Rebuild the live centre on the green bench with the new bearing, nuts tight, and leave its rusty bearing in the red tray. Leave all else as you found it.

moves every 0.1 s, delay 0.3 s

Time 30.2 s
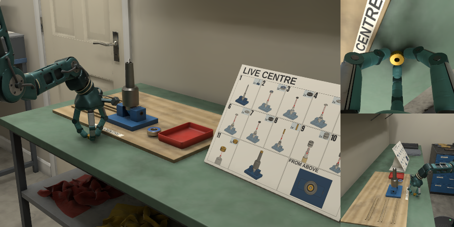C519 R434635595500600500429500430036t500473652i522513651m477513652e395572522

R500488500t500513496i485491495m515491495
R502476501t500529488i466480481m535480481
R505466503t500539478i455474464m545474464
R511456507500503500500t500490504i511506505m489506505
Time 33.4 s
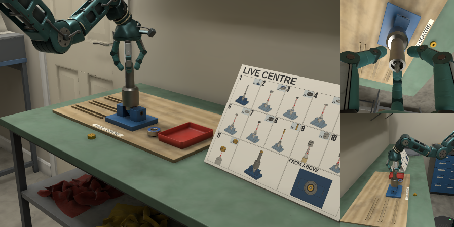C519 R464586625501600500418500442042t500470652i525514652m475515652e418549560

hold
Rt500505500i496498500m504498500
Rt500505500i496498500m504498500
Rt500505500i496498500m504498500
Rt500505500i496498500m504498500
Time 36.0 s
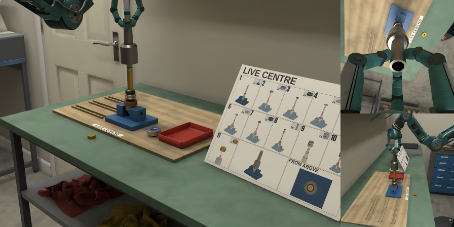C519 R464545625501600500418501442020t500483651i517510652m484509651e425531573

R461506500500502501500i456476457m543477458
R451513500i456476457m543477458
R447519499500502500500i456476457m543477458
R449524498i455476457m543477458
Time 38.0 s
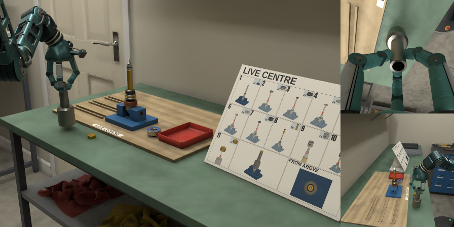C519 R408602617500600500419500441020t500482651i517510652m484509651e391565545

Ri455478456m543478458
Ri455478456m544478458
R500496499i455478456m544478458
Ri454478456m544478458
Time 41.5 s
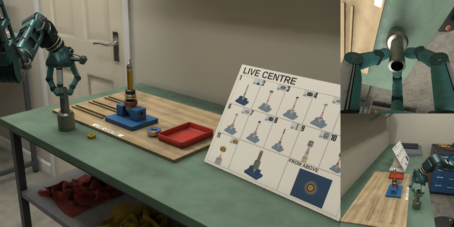C519 R408606617500600500419500441034t500475651i523513652m479512652e391566543

R500490500
R500484500
R500479500m499500500
R504477501500499500500
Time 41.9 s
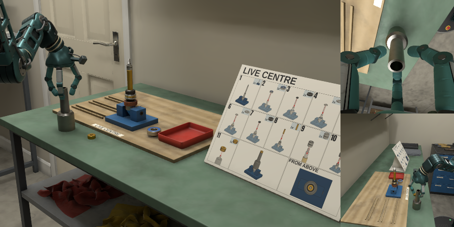C519 R408605617500600500419500442042t500470653i526515652m475514652e391566544

R511479502
R523480503500498500500
R535476506500497500500
R544472507
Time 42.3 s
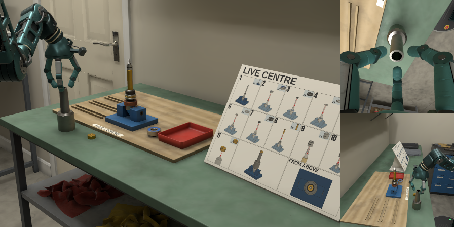C519 R410596617500600500419500441042t500471653i526515652m475515652e392564546

R549470508500498500500
R551470508500498499500
R552471508
R552473507500500500500
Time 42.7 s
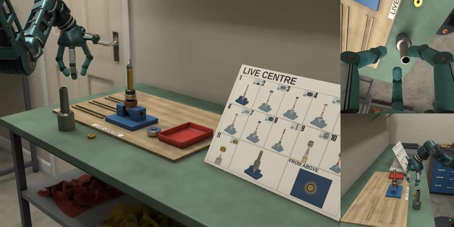C519 R427585620500600500421500438042t500471653i526515652m475515652e400560553

R554476507500502500500
R552483506
R547493504500502500500
R535502503500503500500
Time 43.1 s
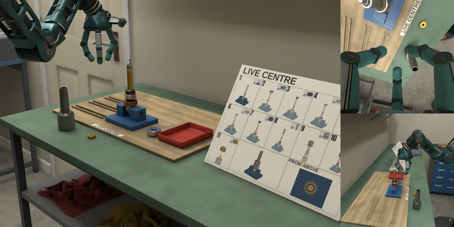C519 R446575623500600500422500438042t500471653i526515652m475515652e412551561

R519507501501504499500
R507508500501503499500
hold
R500501500
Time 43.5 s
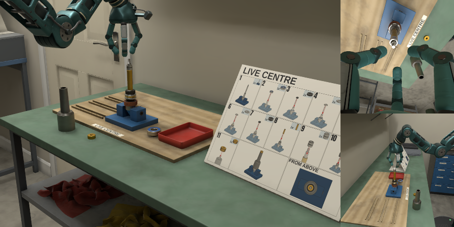C519 R463573625499600499420499441042t500471653i526515652m475515652e420545564

hold
hold
hold
hold
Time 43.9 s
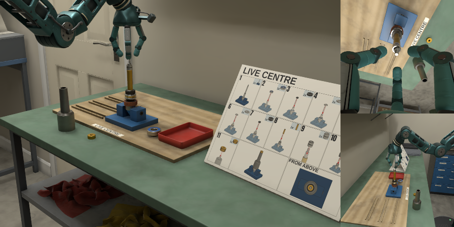C519 R464574625500600500418500442042t500471653i526515652m475515652e420546563

R499500501
hold
R500500501
hold
hold
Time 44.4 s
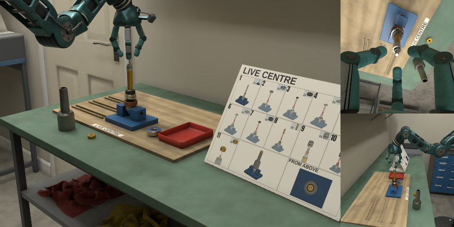C519 R464574625500600500419500442042t500471653i526515652m475515652e420546563

R500505500t500503500i498499500m502499500
R500511499t500505500i496498500m504498500
R500519499t500504500
R500523500t500503499i497498499m503498499
R500519500t500508497i490494496m510494496
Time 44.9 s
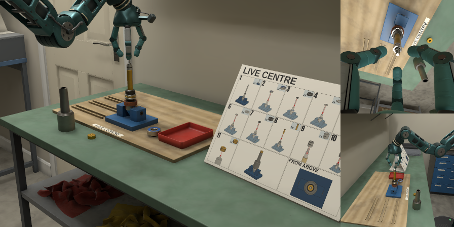C519 R464576625500600500419500442040t500472653i525514652m475514652e420546563

R500512500t500500501i499500500m501500500
R501505500t500498501
hold
R500500500m498501501
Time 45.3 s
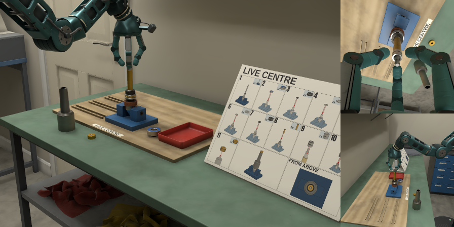C519 R464584625500600500419500442025t500479651i518510650m482510650e419549561

hold
Rt500503500i499499501m501499501
Rt500505500i497498500m503498500
Rt500505500i496498500m504498500
Rt500505500i495497500m504497500
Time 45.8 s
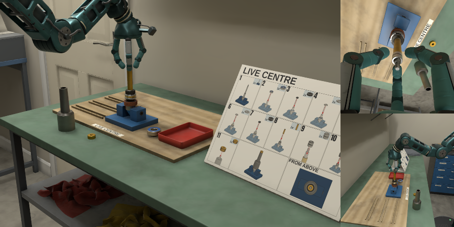C519 R464585625500600500419500442032t500476653i521512652m479512652e419549561

Rt500505500m504498500
Rt500505500i496498500m504498500
Rt500505500i495497500m504497500
Rt500500499m504498500
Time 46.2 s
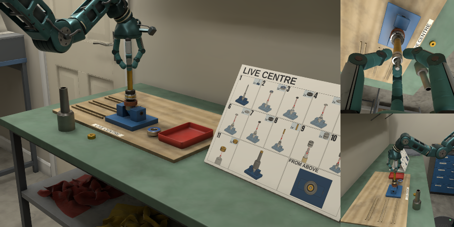C519 R464584625500600500419500442020t500483653i516509653m484509653e419549561

Rt500502499i499499499m501500499
Rt500508496i492495495m508495495
Rt500514494i485491491m515491491
Rm514492492
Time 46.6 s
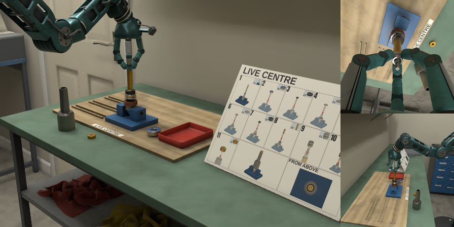C519 R464584625500600500419500442016t500484653i514508653m486508653e419549561

R500499500
R499493500
R499486500
R500480500
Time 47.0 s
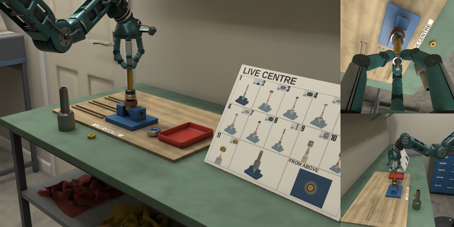C519 R464584625500600500419500442013t500486652i514508652m487507652e419549561

R500477500
R499474499
R499474499
R499484493
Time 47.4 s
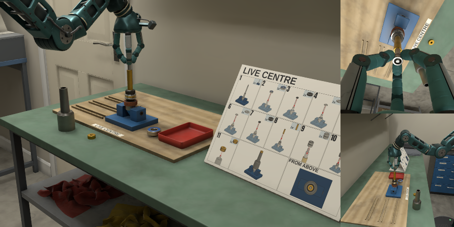C519 R464577625500600500419500442013t500486652i514508652m487508652e420547562

R499497485499502500500
R498509471499504500500
R496516459500507500500
R495522451500509500500i485491491m514492492
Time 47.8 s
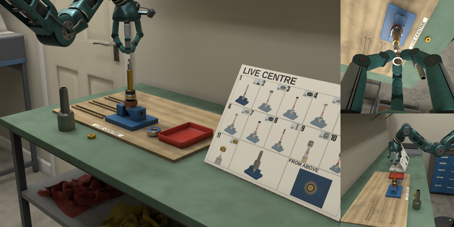C519 R464571622500600500418500443013t500486652i514508652m487508652e421546563

R495525448500510500500t500514493i483490489m516490490
R496529448500510500500t500515492i481489488m518489489
R496532450499510501500t500516491i480488487m519489488
R498537455499510501500t500513493i483490490m516490490
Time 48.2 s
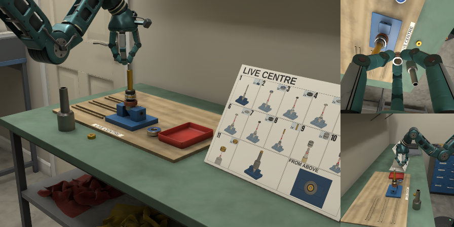C519 R462579603501600500412501453013t500486652i513508652m487507652e416558549

R500541460499508500500t500511495i486492492m513492493
R499547467
R498551472499499500500
R496553474500495500500
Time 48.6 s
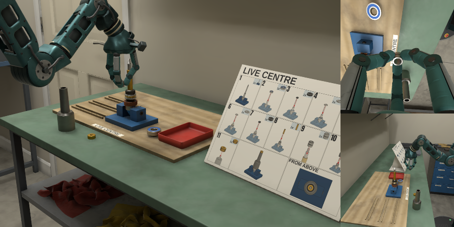C519 R461594584500600500406500465013t500486652i513508652m487507652e409568533

R495552474500493500500t500513494i484491491m515491491
R495549475500493500500t500515492i482489489m517490489
R495545479500493499500t500516492i481488488m519489488
R497534486500495499500
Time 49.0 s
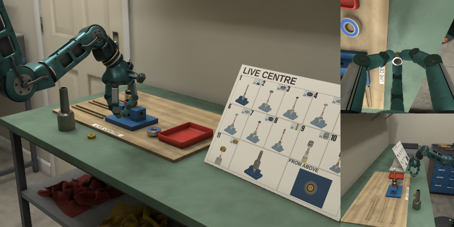C519 R460615573500600500408500460013t500486652i513508652m487508652e400572520

R498522492500497500500
R499511497
Rt500511495i486492492m513492493
hold
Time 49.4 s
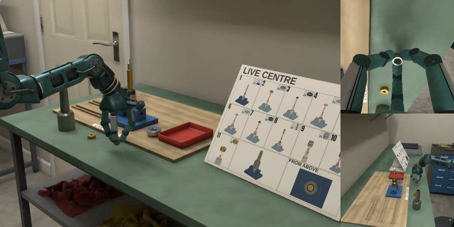C519 R459630567500600499411500454012t500486652i513508652m487507652e395573514

hold
R500504500
R500509500
R501511500
